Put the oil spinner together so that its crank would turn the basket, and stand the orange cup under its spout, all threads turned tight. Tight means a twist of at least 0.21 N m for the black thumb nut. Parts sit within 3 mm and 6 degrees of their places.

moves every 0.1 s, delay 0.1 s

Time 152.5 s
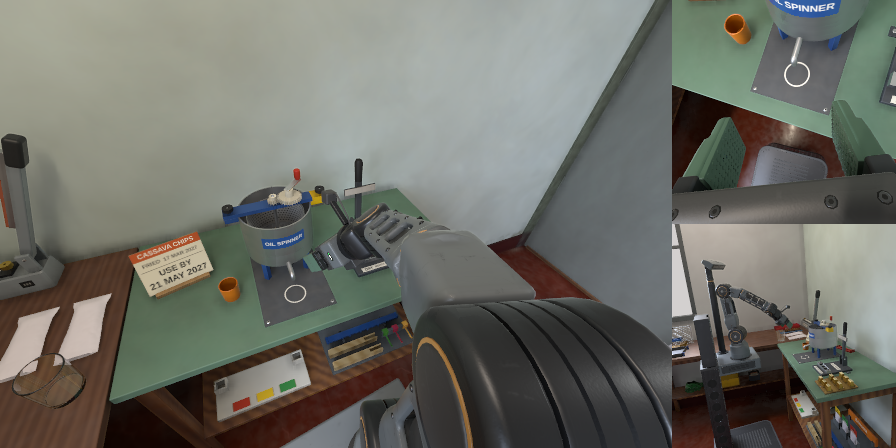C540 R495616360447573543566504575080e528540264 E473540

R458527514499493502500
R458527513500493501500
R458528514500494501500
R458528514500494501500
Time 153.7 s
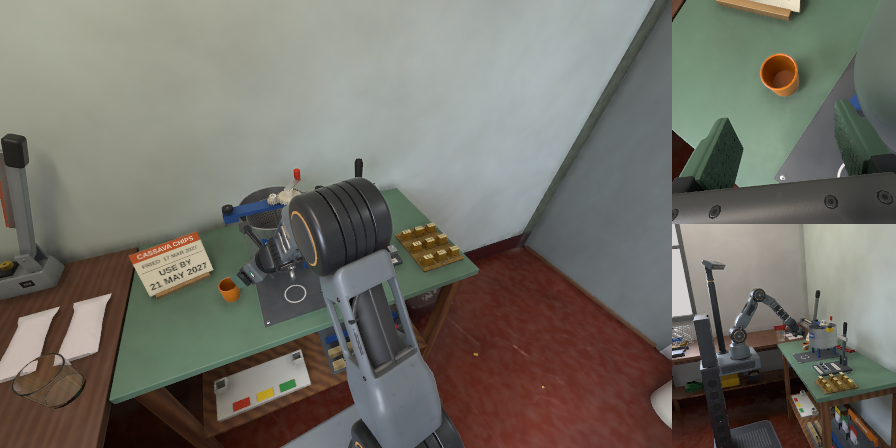C540 R442651378435570528545506589080e503555313 E473540

R462525512504497502500
R466522511504498502500
R475516508503499502500
R484510506
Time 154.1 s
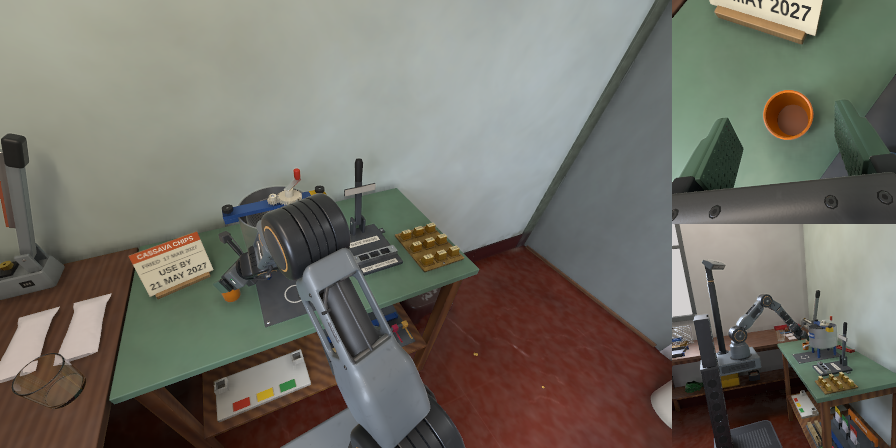C540 R425662383432567529541502591080e492567321 E473540

R493504503501500501500
R498501501
hold
hold
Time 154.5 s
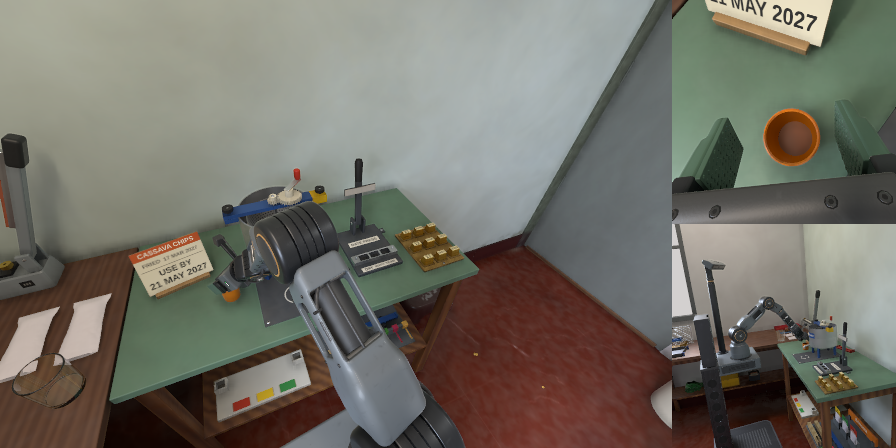C540 R421665384431566530540501592080e489570323 E473540

R499507501
R499516502501500500500
R499527502
R499533502
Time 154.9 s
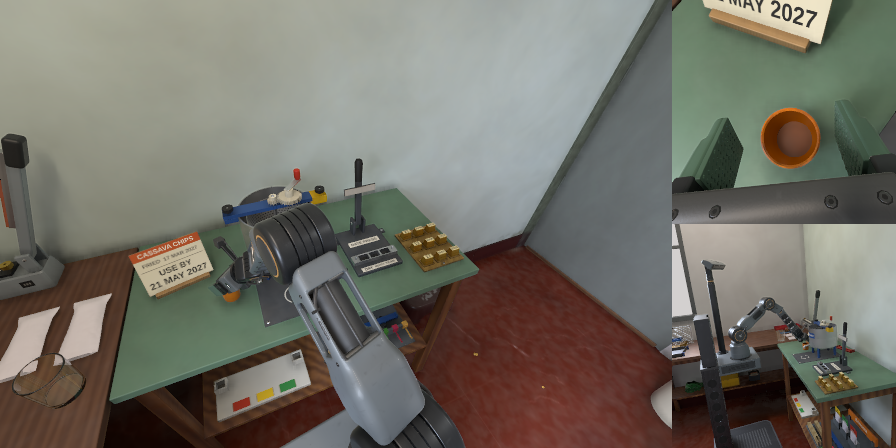C540 R421668385431566530540500591080e488572324 E473540

R500530501
R500521500
R501510500
R500503500
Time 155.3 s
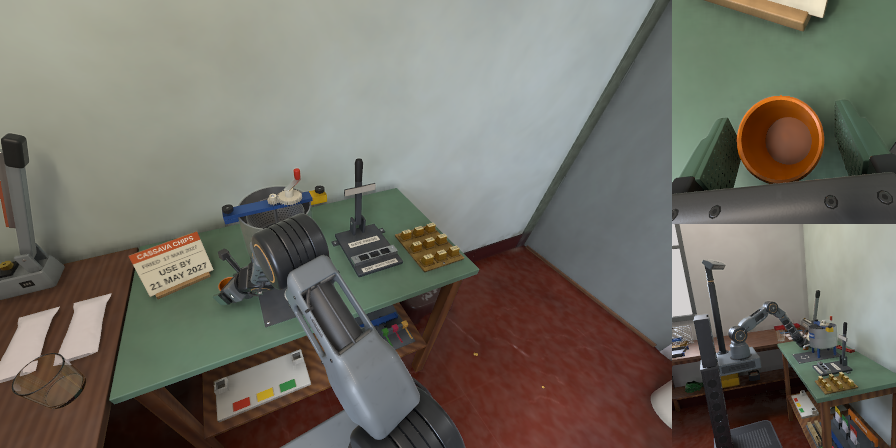C540 R421680385431565531540500591080e485580328 E473540

hold
R500499500500500500497
hold
hold
hold
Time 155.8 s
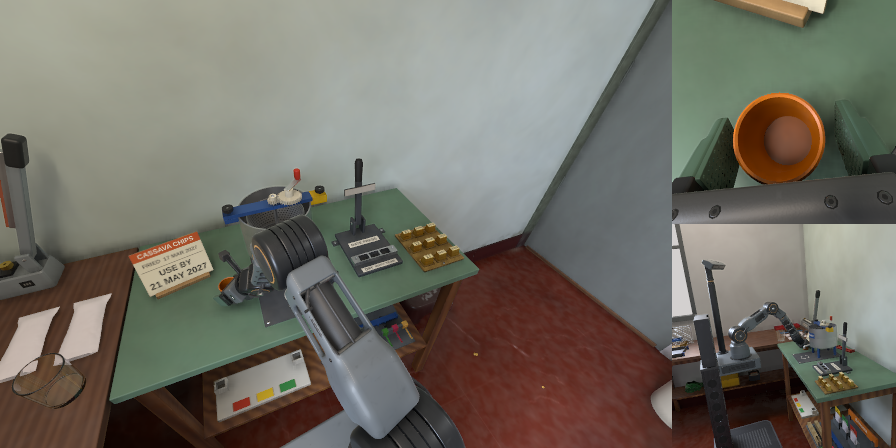C540 R420681385431565531540500591080e485581328 E473540

R500500500500500500497
hold
R500500500500500500497
hold
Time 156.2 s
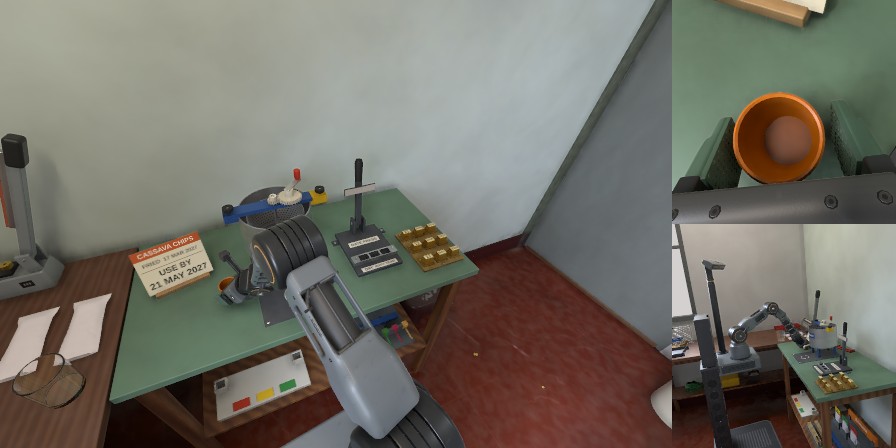C540 R420681385431565531540500591071e485581328 E473540

R500500500500500500497
hold
R500500500500500500497
hold
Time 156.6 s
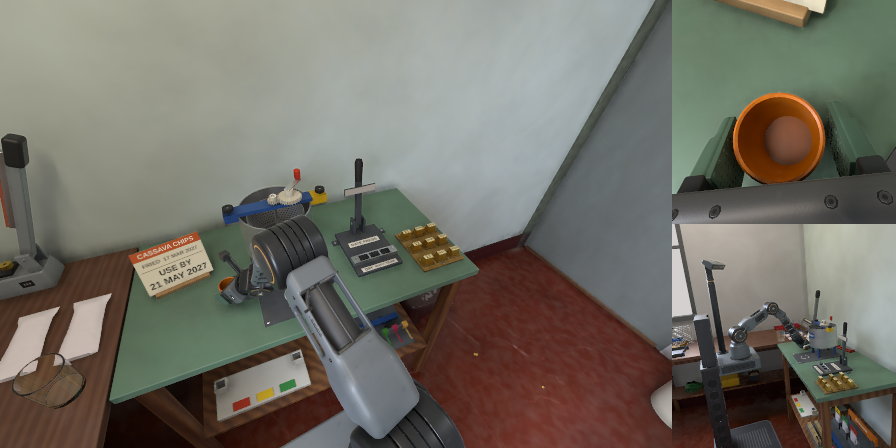C540 R420681385431565531540500591065e485581328 E473540

R500500500500500500497
hold
R500500500500500500497
hold
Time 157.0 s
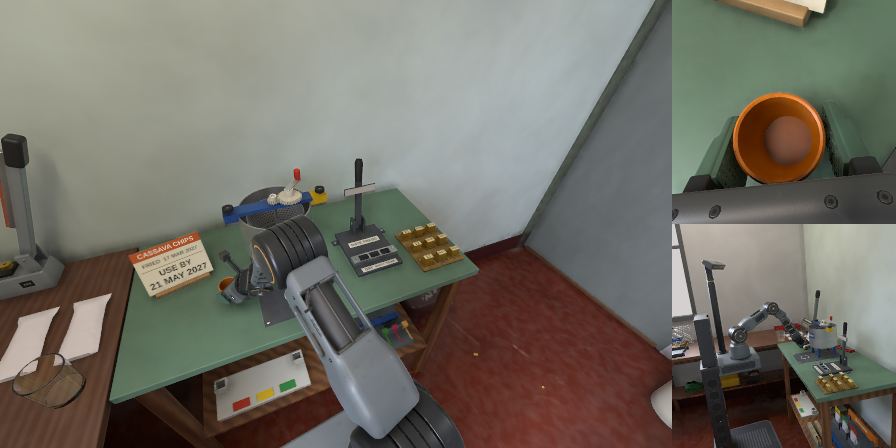C540 R420681385431565531540500591059e485581328 E473540

R500500500500500500497
hold
R500500500500500500497
hold
R500500500500500500497
R500500500500500500497
R500500500500500500497
R500500500500500500497
R500500500500500500497
R500499500
R500495500500500500497
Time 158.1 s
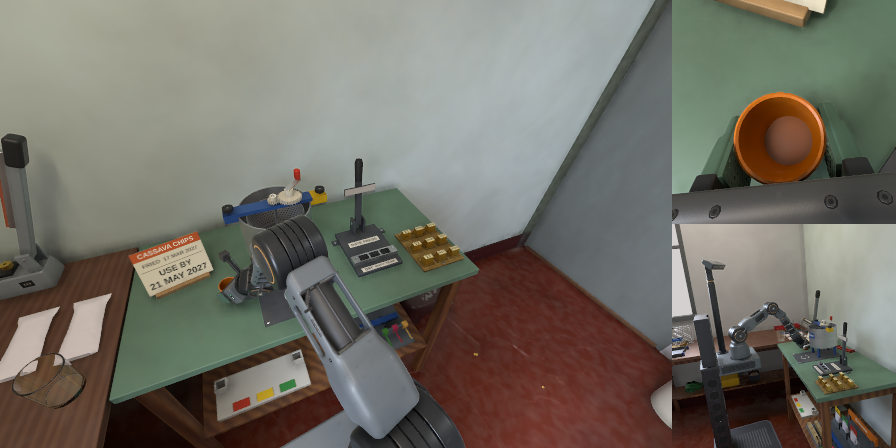C540 R420681385431565531540500591055e485581328 E473540

R501490500
R503485499
R506483497
R517483493
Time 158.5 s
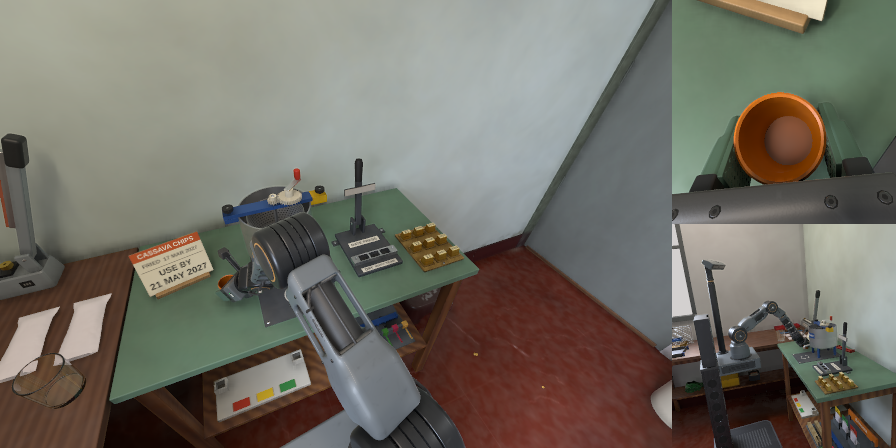C540 R421677385431565531540500591055e486578327 E473540

R529484489500501500500
R540488485500502500500
R546494482500504500500
R549499481500505500500
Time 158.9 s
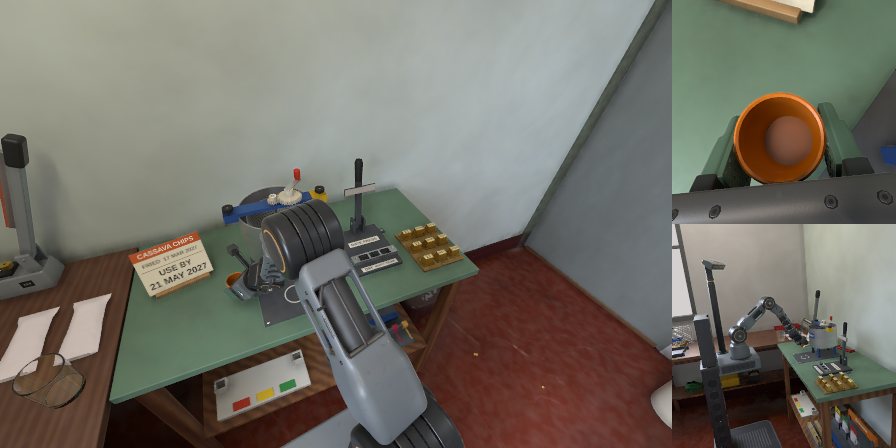C540 R432670381431565532542500591055e493569324 E473540

R550502483500506500500
R550504486500507500500
R550507489499508500500
R546508494499509500500
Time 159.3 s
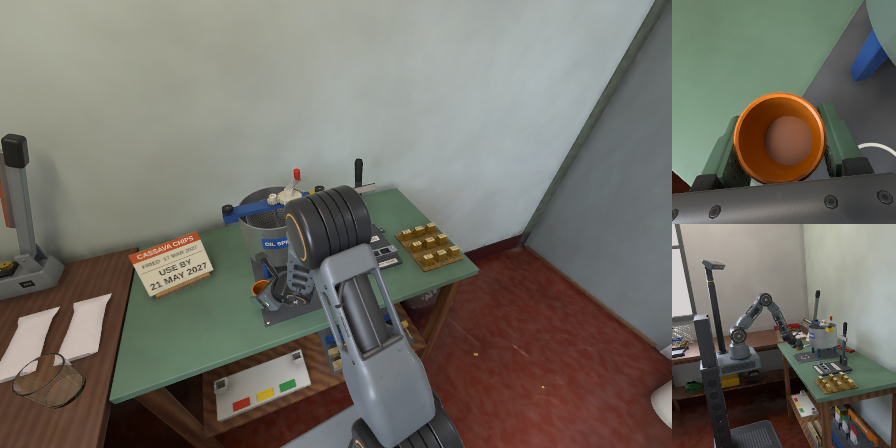C540 R453671373434565538550500587055e502562322 E473540

R540508498500509499500
R529507501500507499500
R519505501500504500500
R510503501500502500500
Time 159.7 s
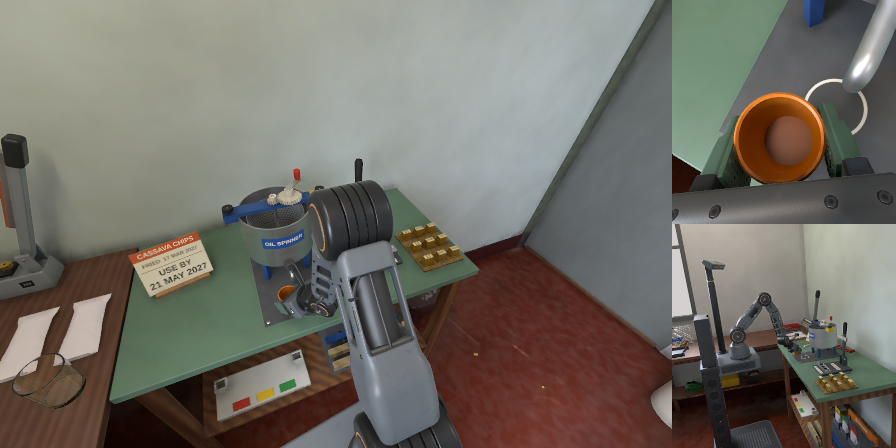C540 R470674372439566545560500580055e508561324 E473540

hold
hold
hold
R500504505
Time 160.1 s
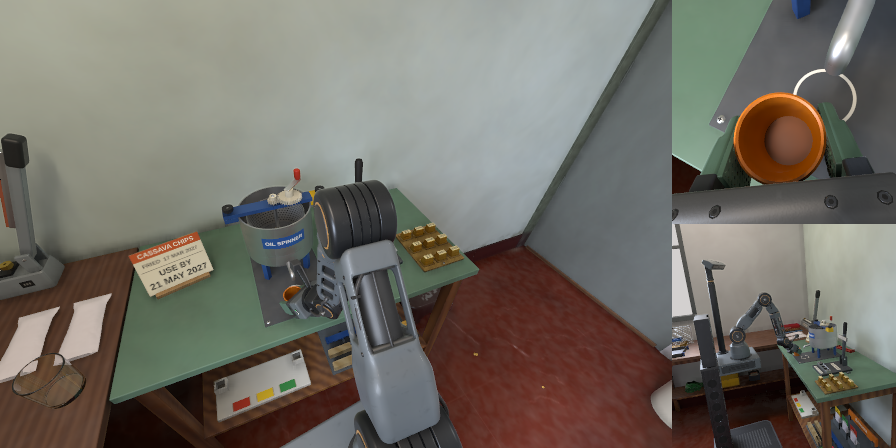C540 R472674372440565546561500579055e510561324 E473540

R499509511
R498510518501500499500
R498507523
R497504525
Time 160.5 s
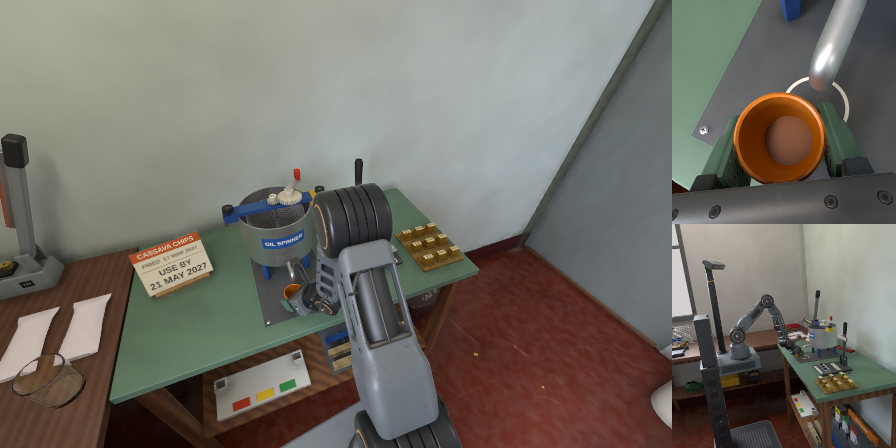C540 R472678377441566547561499579055e509564327 E473540

R497502524500501500500
R498503517
R499505509
R500504504
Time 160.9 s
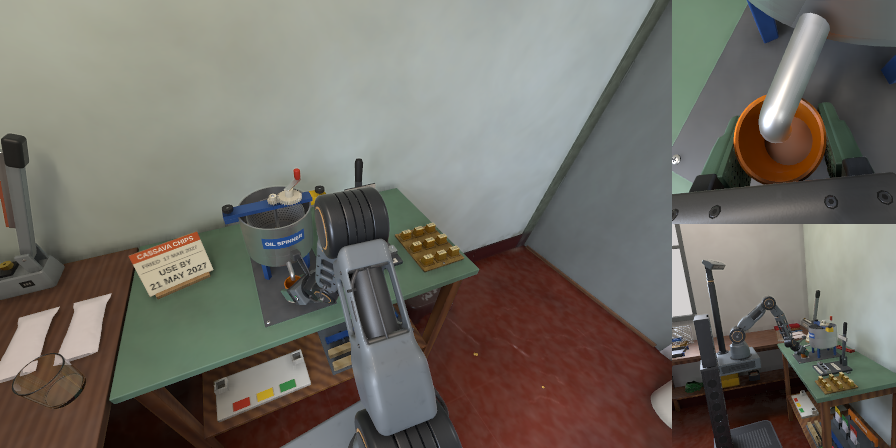C540 R471679386441566547562499579055e509568331 E473540

hold
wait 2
R500500500500500500516
hold
hold
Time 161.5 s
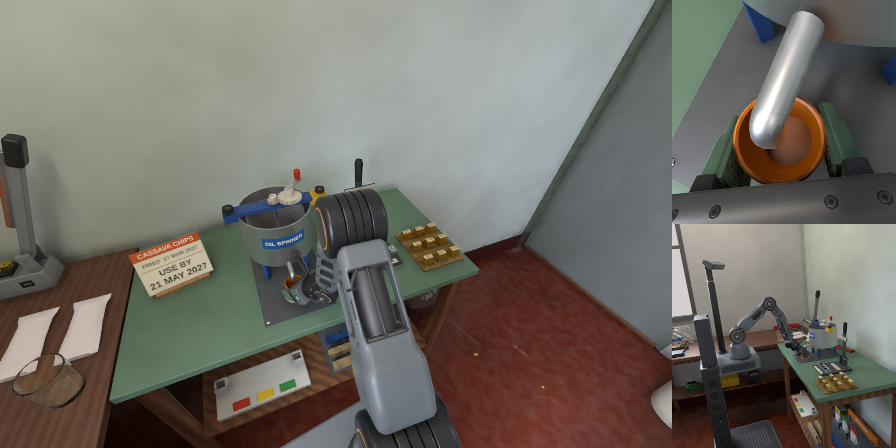C540 R471680386441566547562499579055e509569332 E473540

hold
hold
hold
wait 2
R504499496
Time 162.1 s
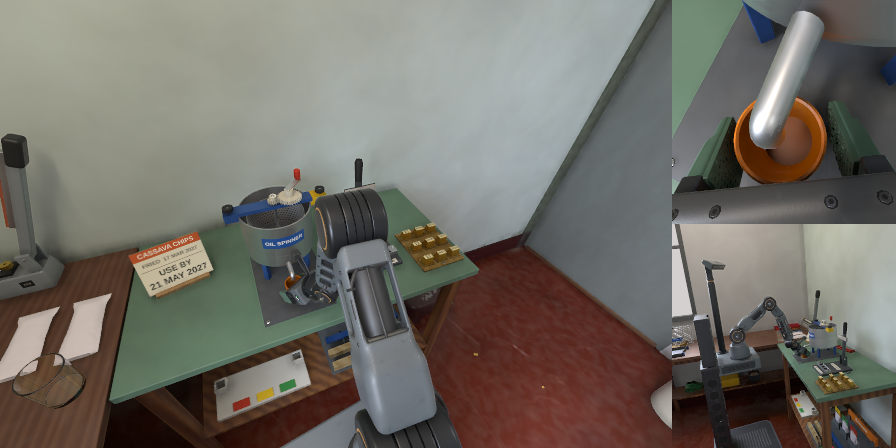C540 R471680386441566547562499579071e509569332 E473540

R509499492
R516498488
R519497486
R517497487
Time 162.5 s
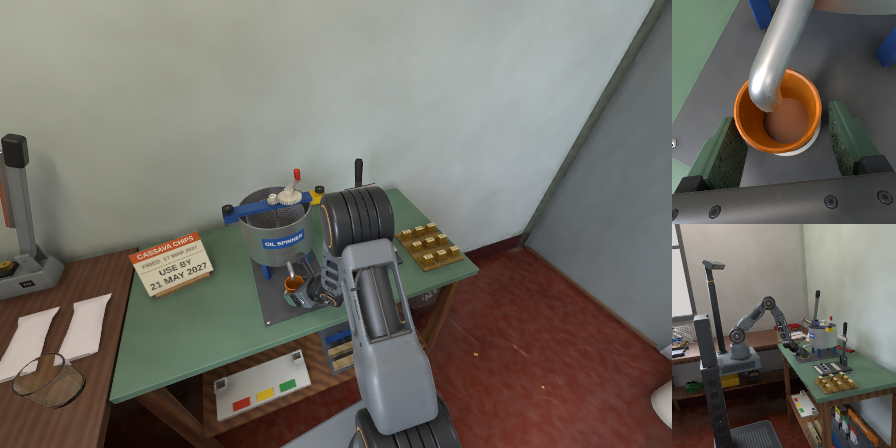C540 R476679383441566547562499579071e511567331 E473540

R513497490500500500523
R513493490
R516487487
R519476485499499500500
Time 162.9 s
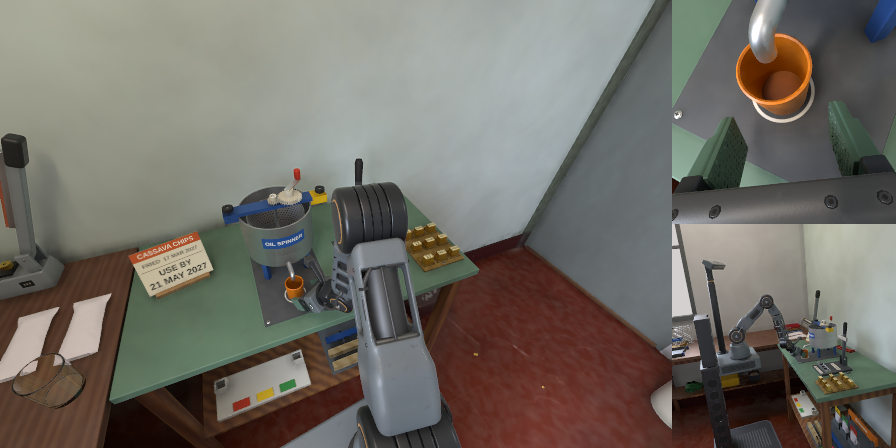C540 R482677378441565547562499579072e515564329 E473540

R520467485
R518464487
R514467489
R509476493501500500500
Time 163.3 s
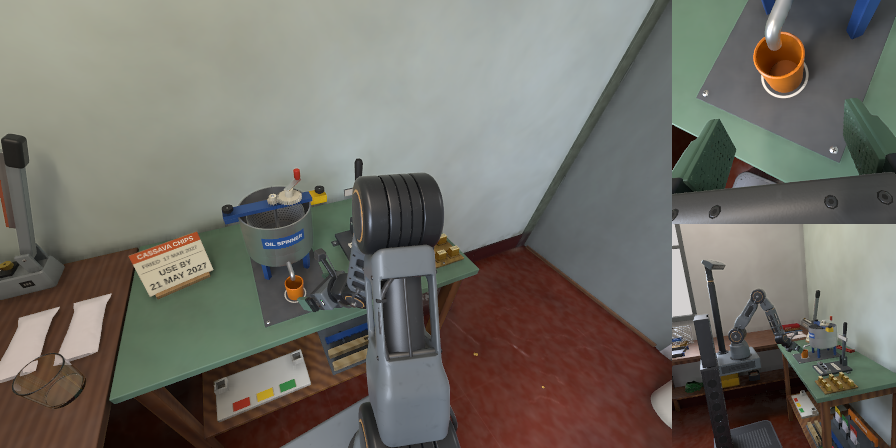C540 R490663371441566546561499579094e522554318 E473540

R505484496
R502492499
hold
hold
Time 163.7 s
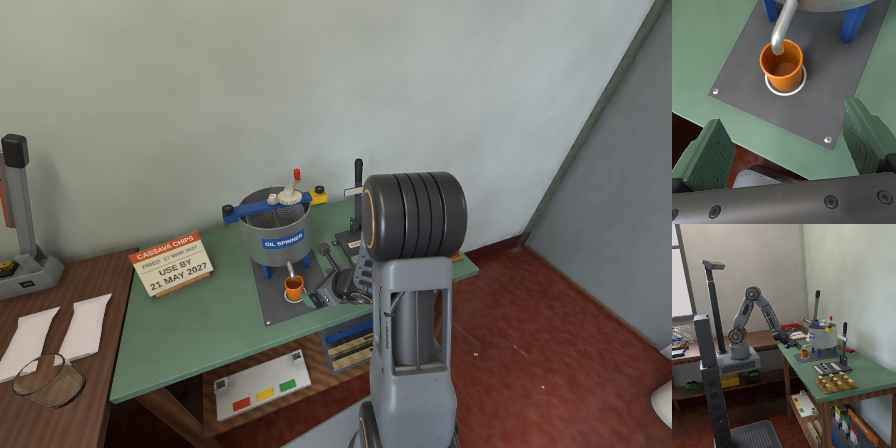C540 R492657370441565547561499579094e524548310 E473540

hold
hold
hold
hold
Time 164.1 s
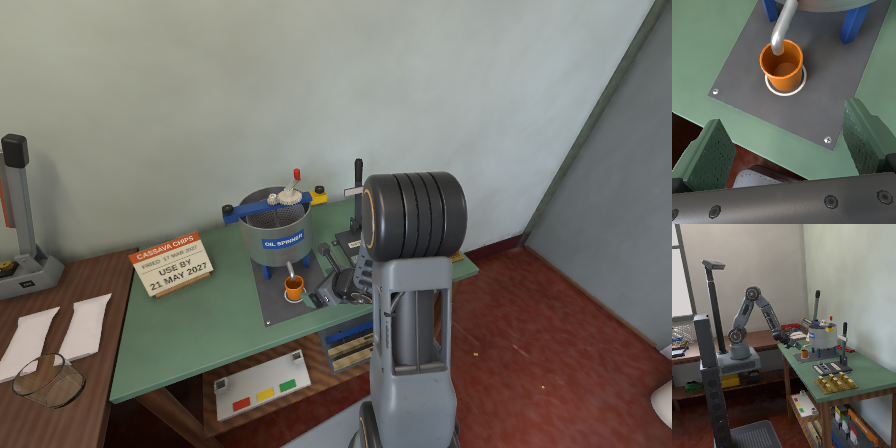C540 R492657370441565547561499579094e524548310 E473540

hold
hold
hold
hold
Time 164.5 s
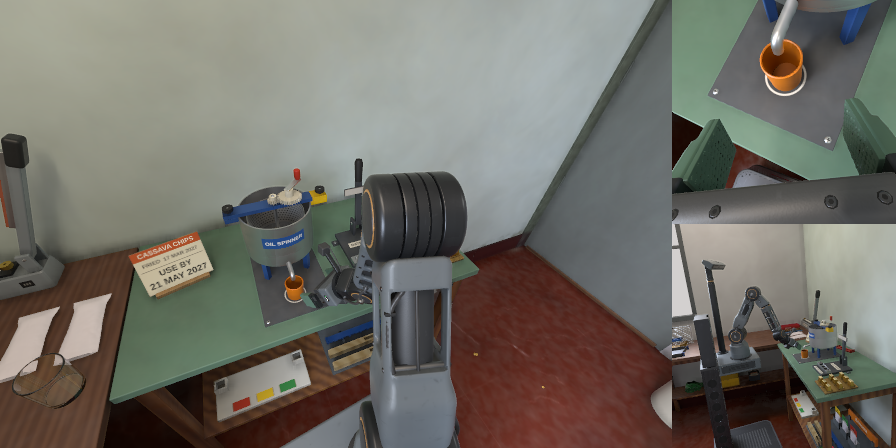C540 R492657370441565547561499579094e524548310 E473540

done
